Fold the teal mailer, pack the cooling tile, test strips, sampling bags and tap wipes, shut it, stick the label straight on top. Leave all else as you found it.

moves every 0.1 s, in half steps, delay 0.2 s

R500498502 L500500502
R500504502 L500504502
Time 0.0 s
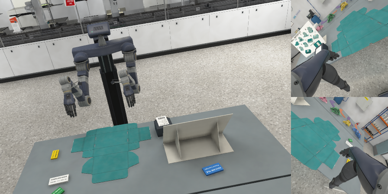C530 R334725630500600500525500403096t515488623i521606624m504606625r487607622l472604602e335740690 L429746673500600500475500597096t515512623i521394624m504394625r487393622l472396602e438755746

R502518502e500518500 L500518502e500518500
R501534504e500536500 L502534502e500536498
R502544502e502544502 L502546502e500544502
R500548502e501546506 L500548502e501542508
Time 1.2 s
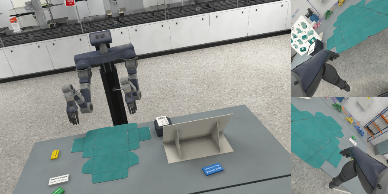C530 R334742630500600500525500403096t515488623i521606624m504606625r487607622l472604602e335756690 L429763673500600500475500597096t515512623i521394624m504394625r487393622l472396602e438771745

hold
B502496500
B507486499
B514474498
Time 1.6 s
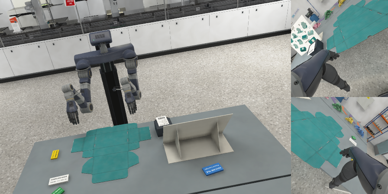C530 R334741630500600500525500403096t515488623i521606624m504606625r487607622l472604602e335756689 L429763673500600500475500597096t515512623i521394624m504394625r487393622l472396602e438771745

B519463497
B523454497
B526449497
B527448496
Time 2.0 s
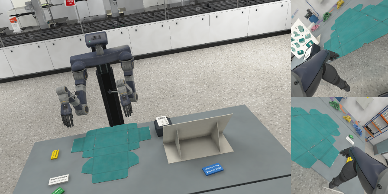C530 R319742619500600500524500403096t515488623i521606624m504606625r487607622l472604602e321756678 L415763661500600500476500597096t515512623i521394624m504394625r487393622l472396602e425771733

B526450496
B524455497
B520462498
B514472498
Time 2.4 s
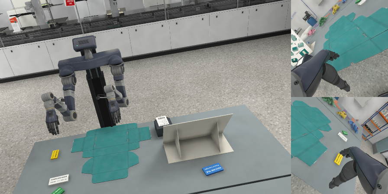C530 R298742602500600500523500403096t515488623i521606624m504606625r487607622l472604602e302756662 L395763644500600500477500597096t515512623i521394624m504394625r487393622l472396602e405771716

B508484499
hold
hold
hold
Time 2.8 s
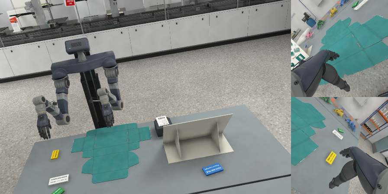C530 R291742597500600500523500403096t515488623i521606624m504606625r487607622l472604602e294756656 L387763638500600500477500597096t515512623i521394624m504394625r487393622l472396602e398771710

hold
hold
hold
hold
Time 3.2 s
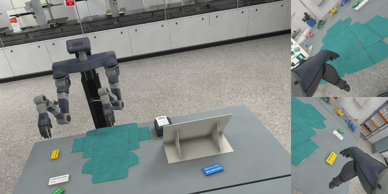C530 R291742597500600500523500403096t515488623i521606624m504606625r487607622l472604602e294756657 L388763638500600500477500597096t515512623i521394624m504394625r487393622l472396602e399771710

hold
hold
L496498498500504500500
L491496491500510500500
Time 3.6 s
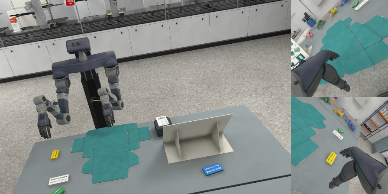C530 R291742597500600500523500403096t515488623i521606624m504606625r487607622l472604602e294756656 L388763638500600500477500597096t515512623i521394624m504394625r487393622l472396602e398771710

L484494482500518500500
L479492475500526500500e514492469
L475488469500532500500e521488460
L474486463500538500500e524482454
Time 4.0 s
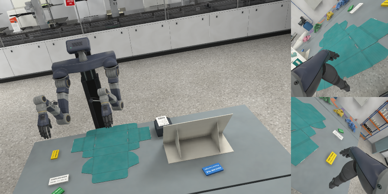C530 R291742597500600500523500403096t515488623i521606624m504606625r487607622l472604602e294756656 L384762634500600501491499600096t515512623i521394624m504394625r487393622l472396602e400770706

L475482459500544498500e530478451
L481480459498548496500e538474448
L489478460498552496500e546470449
L499478462498554496500e556462450
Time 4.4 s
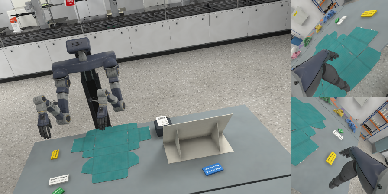C530 R291742597500600500523500403096t515488623i521606624m504606625r487607622l472604602e294756657 L379758625503600500524499597096t515512623i521394624m504394625r487393622l472396602e406765695

L510478465498552496500e566456455
L522480470500550496500e573452460
L535482474502546496500e580446469
L549482480502542496500e583442480
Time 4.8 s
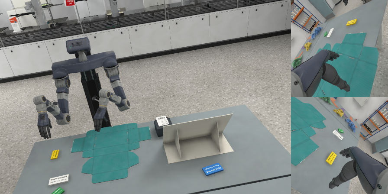C530 R291742597500600500523500403096t515488623i521606624m504606625r487607622l472604602e294756657 L380754616507600499560497580096t515512623i521394624m504394625r487393622l472396602e420756684

L562482485502538498500e584438490
L570484490504532502500e582438502
L575482495504526504500e577438509
L577482499504520504500e573438517
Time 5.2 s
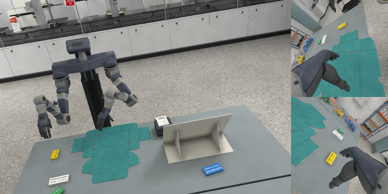C530 R291742597500600500523500403096t515488623i521606624m504606625r487607622l472604602e294756657 L393750612508600499581494558096t515512623i521394624m504394625r487393622l472396602e439742681

L576480503503514506500e564440520
L574480505501510506500e555446525
L566480504499506506500e544454523
L556482507499504506500e536460522
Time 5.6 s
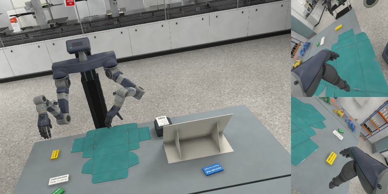C530 R292742597500600500523500403096t515488623i521606624m504606625r487607622l472604602e294756657 L410746612505600500588496548096t515512623i521394624m504394625r487393622l472396602e454729686

L546486505499502506500e526468517
L534488504500500504500e517478512
L518492504e509486507
hold
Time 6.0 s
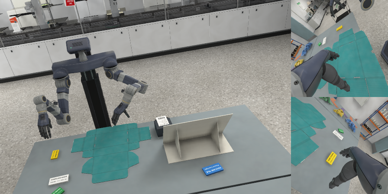C530 R292742597500600500523500403096t515488623i521606624m504606625r487607622l472604602e294756657 L421743613500600500589500546096t515512623i521394624m504394625r487393622l472396602e460722691

L500500502
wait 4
L498498504
hold
L500498504
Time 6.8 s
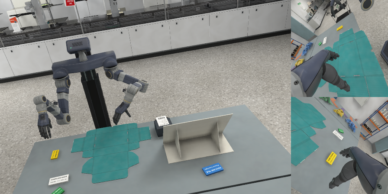C530 R292742597500600500523500403096t515488623i521606624m504606625r487607622l472604602e294756657 L422743613500600500589500546096t515512623i521394624m504394625r487393622l472396602e460721691

hold
hold
R533508524498496500500 L479528471500516502500
R567518546496492498500 L460558443500532502500
R578522552496490498500 L455570434500536500500
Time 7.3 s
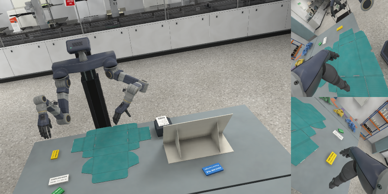C530 R292742598500600500523500403096t515488623i521606624m504606625r487607622l472604602e296758658 L421744612500600500589500545096t515512623i521394624m504394625r487393622l472396602e459722688

R578520554498490500500 L459570437500532500500
R578520556498492500500 L466578446498520500500
R578520556496492498500 L477580457
R578518554496490498500 L489550477
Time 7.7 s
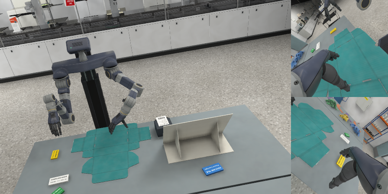C530 R310747609501600497530497405096t515488623i521606624m504606625r487607622l472604602e301765670 L412760598499600501598501521096t515512623i521394624m504394625r487393622l472396602e445722673

R578518554498490498500 L496514496
R578520554498490498500 L500500502
R578520554496490498500 Le502494498
R578520554496490498500
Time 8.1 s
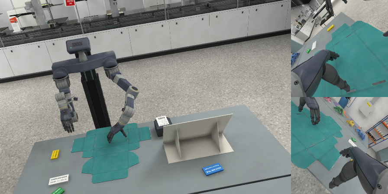C530 R328751620502600495536494407096t515488623i521606624m504606625r487607622l472604602e304769681 L410769593499600500598501520096t515512623i521394624m504394625r487393622l472396602e441723671

R578522554498492498500
R576522553498492498500
R576520553496490498500
R578520554496490498500
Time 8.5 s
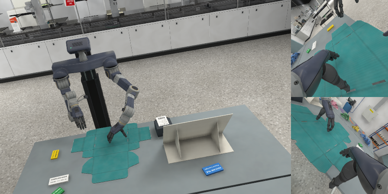C530 R346756632504600493543492410096t515488623i521606624m504606625r487607622l472604602e303772690 L410769593499600500598501520096t515512623i521394624m504394625r487393622l472396602e441723671

R578520552496490498500
R577520551496490498500
R576520553496492498500
R576520553498492498500
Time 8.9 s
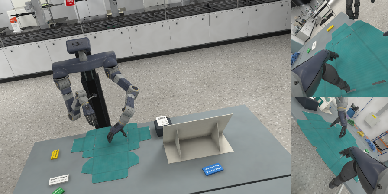C530 R364761643506599490549488414096t515488623i521606624m504606625r487607622l472604602e303772693 L410769593499600500598501520096t515512623i521394624m504394625r487393622l472396602e441723671

R576520553498490498500
R578520554496490498500
R571518549496492498500
R543510531498494498500
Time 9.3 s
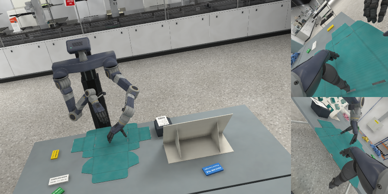C530 R382766655507599488555486417096t515488623i521606624m504606625r487607622l472604602e308772692 L410769593499600500598501520096t515512623i521394624m504394625r487393622l472396602e441723671

hold
hold
hold
hold
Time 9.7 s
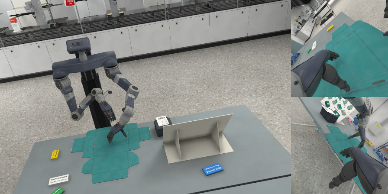C530 R390768660509599487558485420096t515488623i521606624m504606625r487607622l472604602e310771691 L410769593499600500598501520096t515512623i521394624m504394625r487393622l472396602e441723671

hold
hold
R496498502
hold
hold
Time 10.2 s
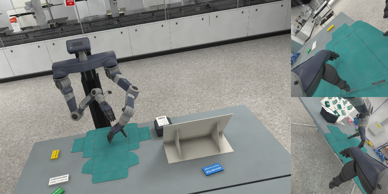C530 R390768660509599487558485420096t515488623i521606624m504606625r487607622l472604602e310771691 L410769593499600500598501520096t515512623i521394624m504394625r487393622l472396602e441723671

hold
Rt505503501i500503499m500501500
Rt534524501i501513494m500508499r500503499
Rt557554489i503522488m500522495r499512496l498504497
Rt552579469i505531477m500535486r497525488l494507495
Rt514587454i504525480m500531484r496527484l491513489
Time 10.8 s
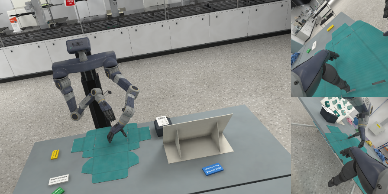C530 R389768660509599487557485420096t537501625i522613621m504612625r487609621l472605602e310771691 L410769593499600500598501520096t515512623i521394624m504394625r487393622l472396602e441723671

Rt484565462m501519487r497519487l491515486
Ri501506494m501510491r498510492l494511489
Rt489509495i501500500m500504496r499504496
Rt496498505i501493507m500478514r500492506l498502498
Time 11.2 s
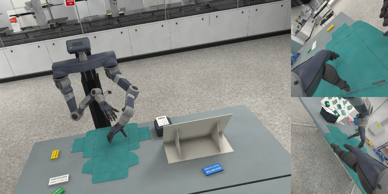C530 R389767660509599487557485420033t566596579i526641600m504647608r483638605l463616593e310771691 L410769593499600500598501520096t515512623i521394624m504394625r487393622l472396602e441723671

Rt493489513i502482515m500420515r503450519l502479512
Rt485484515i502477517m501395476r506407497l510436507
Rt478482513i502483511m501423441r506412450l516421475
Rt482488506i501489506r504453441l511447451
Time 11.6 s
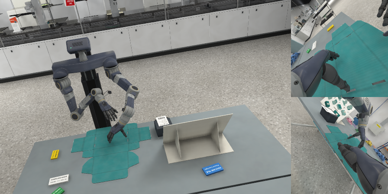C530 R389768660509599487557485420002t554594586i528629611m504593626r485607620l463605600e310771691 L410769593499600500598501520096t515512623i521394624m504394625r487393622l472396602e441723671

Rt490493502i500491504r501490463l507484460
Rt497498500m500500494l503500485
Rt499498501r500500495l502501495
R500510500t500498500l501501497 L498508500
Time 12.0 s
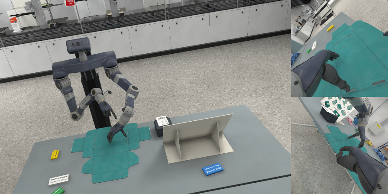C530 R389767660509599487557485420000t533580595i529612621m505540565r490537563l477537558e310771691 L410769593499600500598501520096t515512623i521394624m504394625r487393622l472396602e441723671

R498532498r500500498l500500498 L496528498
R498534500r500501499l500500499 L496538500
R498518502 L498532502
L498530502
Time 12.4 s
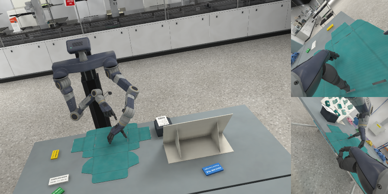C530 R389772660509599488557485420000t533578595i529610621m505540564r490537560l478537555e306772693 L410773593499600500598501520096t515512623i521394624m504394625r487393622l472396602e440725670

L500546502
R498500498 L500554502
L502554504
Lt500496501
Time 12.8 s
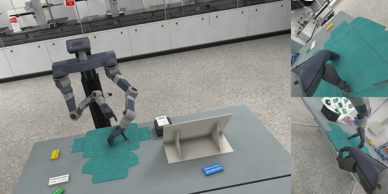C530 R389773661509599487558484420000t533578594i529610621m505540564r490538559l478537554e306772694 L409776592497600497598503520096t515515622i521394624m505395624r487393622l472396602e438725670

Lt500495502m499498503
Lt500494502m498496503
Lt500493503m498497504
Lm498496504
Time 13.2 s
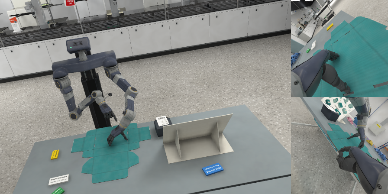C530 R389773660509599487557484420000t533578594i529610621m505540564r490538559l478537554e306772694 L409776592497600497598504520096t515516622i521394624m505396623r487393622l472396602e439726670

R503500490 Lt500492503m498495504
R503502488
Lt500492503m497495502
Lm497495501
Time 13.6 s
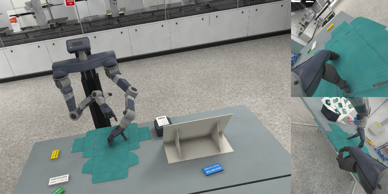C530 R390773660509599487558484420000t533578594i529610621m505540564r490538559l478537554e306772693 L409775592496600496598505520096t515514622i521394624m505395626r487393622l472396602e439726670

Lm497495501
L500556502
R501512494498500498500 Lm497495501
R501536492491502493500
R499556490483502488500 Lt501492502m497494501
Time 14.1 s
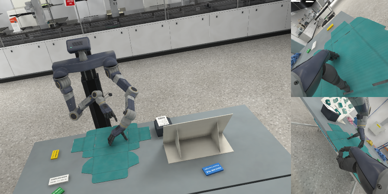C530 R390774660510599486557483420000t533578594i529610621m505540564r490538559l478537554e305772694 L409775592496600497598504520096t515513623i521394624m505394626r487393622l472396602e439726670

R499562488480500484500
R500556480480500484500 Lm496494501
R501542472482500486500
R502526470483500488500
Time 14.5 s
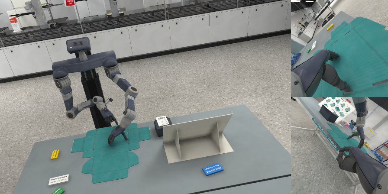C530 R390786657519594472554466423000t533578595i529610621m505540564r490538559l478537554e293773704 L410776592496600497598504520096t515513623i521394624m505394625r487393622l472396602e439726670

R503508472489498491500
R503494478495498495500 Lt501492503
R500484484496500498500
R500476484498502498500
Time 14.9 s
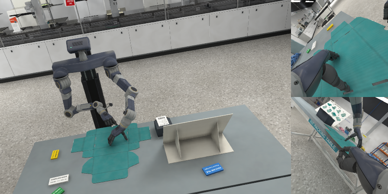C530 R391788653526589463553455428000t533578595i529608622m505540564r490538559l478537554e289773708 L410776593496600497598504520096t515513623i521394624m504394625r487393622l472396602e439726670

R500474484500502498500 Lm496494500
R500474484498502498500
R500474482i498505498
R499472478 Lt502492503
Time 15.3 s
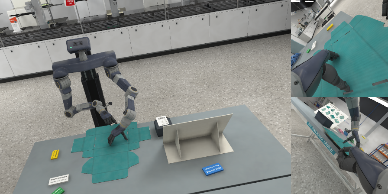C530 R391783652527588462552453428000t533578595i530605623m505540564r490538559l478537554e290773707 L410776593497600497598504520096t514513623i521394624m504394625r487393622l472396602e439726670

R495472473
R494472469504502500500i497508497
R496468463508502503500i497509497 Lm497494501
R498468464509504505500i496509496
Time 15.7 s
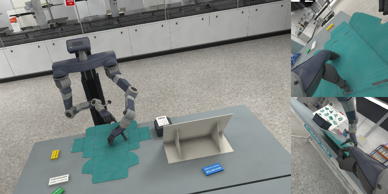C530 R391777649527589462553454429000t533578595i530606623m505540564r490538559l478537554e293773705 L409776593497600497598504519096t515512623i521394624m503394625r487393622l472396602e439726670

R499484474i496508496 Lt503492503
R498496486504502500500i496507497 Lt504492503
Ri497505498 Lt503492502
hold
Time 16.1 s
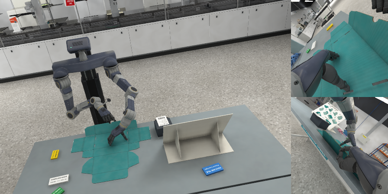C530 R391773645524591465553458427000t533578595i529611620m505540564r490538559l478537554e297773701 L409776592497600497598504519096t515512623i521394624m504394625r487393622l472396602e439726670

R498494482506502503500
R502478464513502508500
R504466446519502512500i498504499
R508466434522502515500i498503499 Lt503492503
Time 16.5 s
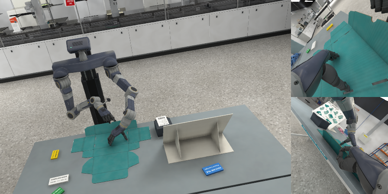C530 R391770643522593469555462425000t533578595i528610621m505540564r490538559l478537554e301773697 L410776593497600497598504519096t515512623i521394624m504393625r487393622l472396602e439726670

R508476428524502517500i499504499 Lm497494502
R508490428524502517500i499506498
R506502434522502515500
R504512446521502513500i500507497
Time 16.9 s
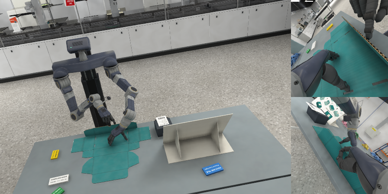C530 R393765631510598485558482420000t533578595i527608622m505540564r490538559l478537554e315768681 L410775592497600496598504519096t515512623i521394624m504394626r487393622l472396602e439726670

R501516458515502510500
R499512474507500505500 Lm497494500
R495502495
R481484526504502502500
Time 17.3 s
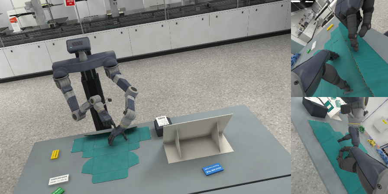C530 R393766624504600495559493419000t533578595i529609622m505540564r490538559l478537554e319764675 L410775592496600496598504519096t515512623i521394624m504393626r487393622l472396602e439726670

R464470548504498502500
R446474550502490500500
R431482542500484500500i499501500 Lt502492502
R421490537500480500500
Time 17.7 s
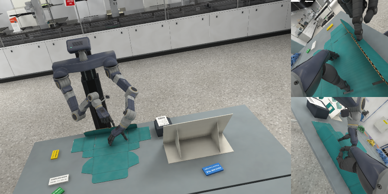C530 R386761633504600495561494421000t533578595i528614619m505540564r490538559l478537554e316766678 L410776592497600497598504519096t516512623i521394624m504393625r487393622l472396602e439726670

R418494529500478500500i500498501
R414500516500480500500i501495502
R411504504502480500500
R410506493502480500500
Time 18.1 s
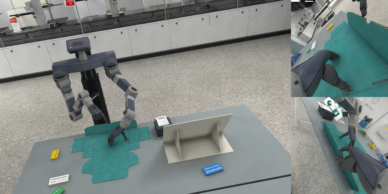C530 R368759641506600494572491431000t533578595i528613620m505540564r490538559l478537554e306771687 L410776592497600497598504519096t515512623i521394624m504393625r487393622l472396602e439726670

R411508487500482498500 Lt502492502
R411508487500482498500i500499500
R411508487500482500500 Lt502491502
R411510485500482500500
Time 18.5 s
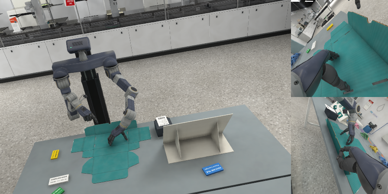C530 R348760640508599494581490442000t533578595i529610621m505540564r490538559l478537554e299773695 L410776592497600497598504519096t515512623i521394624m504393625r487393622l472396602e439726670

R427508487500486500500
R463506490500492500500 Lm496495501
R491504493 Lt501493502
Lt501494501
